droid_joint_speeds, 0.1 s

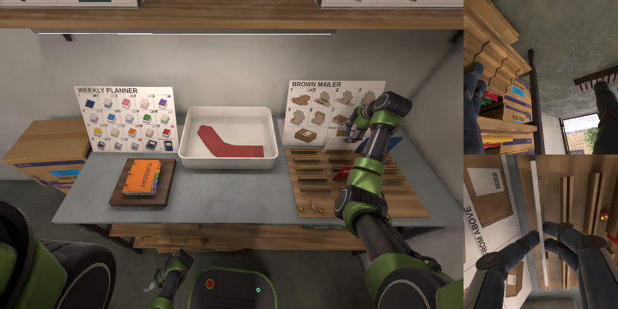R joints 22 42 76 18 -82 156, 705 -443 917, 0 0 -100, -100 -9 0, 1, tips 0 -8 146, 12 10 147, -12 10 147. L joints 2 -22 69 -42 -88 -1, 159 365 461, 9 49 -87, -89 43 16, 126, tips 0 75 145, 12 -74 147, -12 -74 147. Torso joints 524. Base. Head 6 53. Camera 107 6 1522, 60 6 -80, 10 -100 0

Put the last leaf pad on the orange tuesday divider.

[-0.03, -0.15, 0.58, 0.14, -0.08, -0.29, 1.00, 0.000, 0.073, -0.054, 0.000, -0.062, -0.037, 0.000, -0.070, -0.035, 0.00, 0.00, 0.00, 0.00, 0.00, 0.00, 0.00, 0.000, 0.000, 0.000, 0.000, 0.000, 0.000, 0.000, 0.000, 0.000, 0.000, 0.000, 0.000, 0.00, 0.00, 0.00]
